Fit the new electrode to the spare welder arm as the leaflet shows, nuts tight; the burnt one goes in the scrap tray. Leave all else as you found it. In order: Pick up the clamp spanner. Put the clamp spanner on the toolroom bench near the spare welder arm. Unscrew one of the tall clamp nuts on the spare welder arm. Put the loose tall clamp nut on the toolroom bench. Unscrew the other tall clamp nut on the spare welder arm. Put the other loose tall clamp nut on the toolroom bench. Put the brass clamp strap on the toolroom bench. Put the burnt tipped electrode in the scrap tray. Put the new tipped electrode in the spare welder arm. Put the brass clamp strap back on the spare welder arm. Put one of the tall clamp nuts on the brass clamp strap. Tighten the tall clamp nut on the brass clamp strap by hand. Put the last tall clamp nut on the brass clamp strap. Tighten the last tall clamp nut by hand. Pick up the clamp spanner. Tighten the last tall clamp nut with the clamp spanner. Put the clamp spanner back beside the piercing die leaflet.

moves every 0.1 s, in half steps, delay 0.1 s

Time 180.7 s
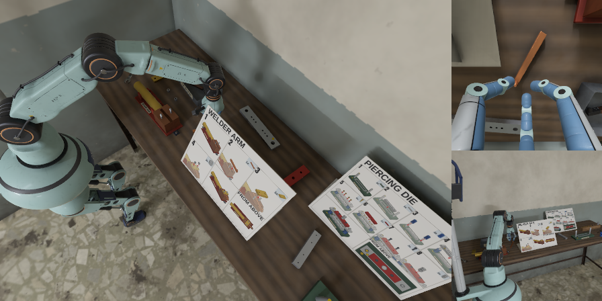C561 R498714415500600500482500598026t500468647i513508647m486508647e420619394

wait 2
R499524492500498500500
R499548485500496500500
R501552489
R501540496
R501526496
R499512492
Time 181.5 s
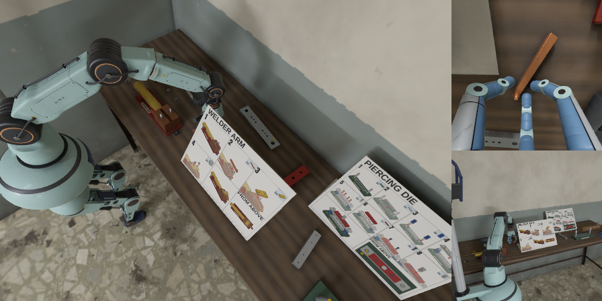C561 R498724413500600500480500598026t500468647i513508647m486508647e422623394

R500504494
hold
hold
Rt500511500
Rt500512500
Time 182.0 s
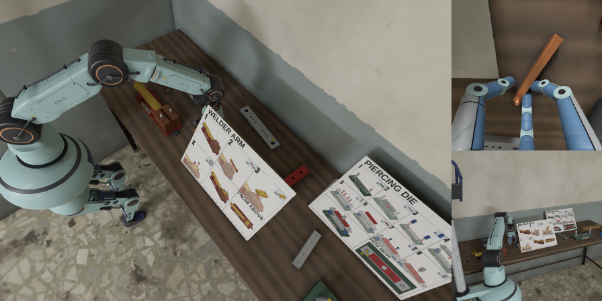C561 R498725412500600500480500598025t500470647i513508647m486508647e422623394

Rt500513500
Rt500514497
Rt500515496
Rt500516495i500499500
Rt500515496i500497500m500497500
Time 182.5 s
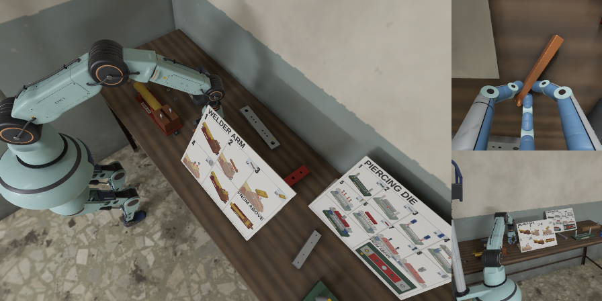C561 R498725412500600500480500598016t500486647i513510647m487510647e422623394

Rt500515494i500494498m500493499
Rt500517493i500490498m500488499
R500502500i499487496m501486497
Ri498486496m503485496
hold
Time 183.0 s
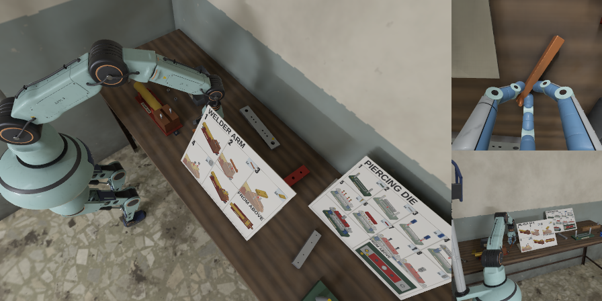C561 R498725412500600500480500598015t500488648i514511647m487511648e422623394

R500500500
R500490500
R500478500
R500470500
R500470500
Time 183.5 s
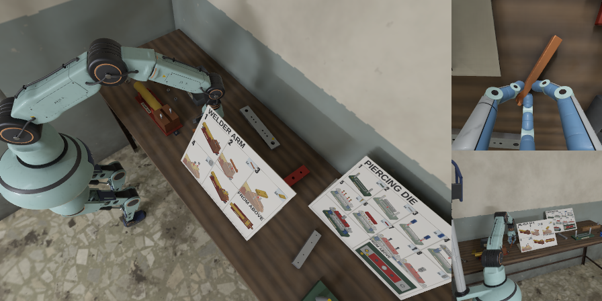C561 R498721412500600500480500598015t500487649i514510647m487510647e421621393

R500480500
R500492500
hold
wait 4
R495478504500502500500
R488454508500504500500
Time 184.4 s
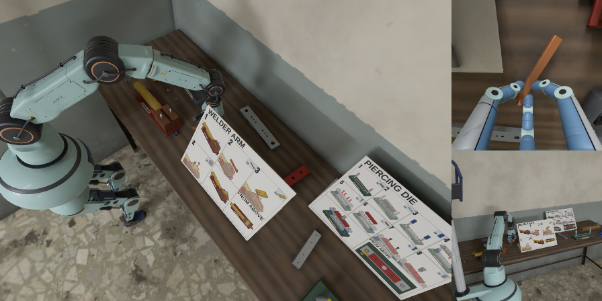C561 R498719412500600500480500598015t500487649i514510647m487510647e421620393

R485438511500506500500
R481432513499508503500
R476432510499514503500
R466434507500522500500
R451444499500536500500
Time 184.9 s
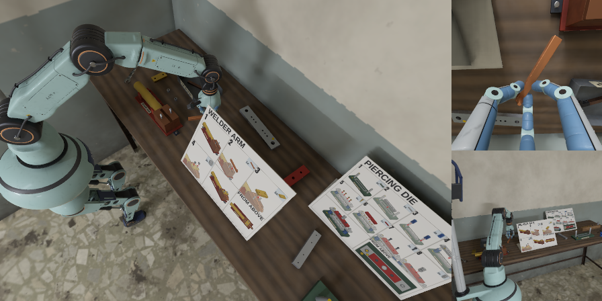C561 R493702415500600500490500599015t500487649i514509647m487510647e412608393

R437458489501548502500
R428476480499558503500
R423490473499564503500
R421498472499568503500
R420500470501568502500
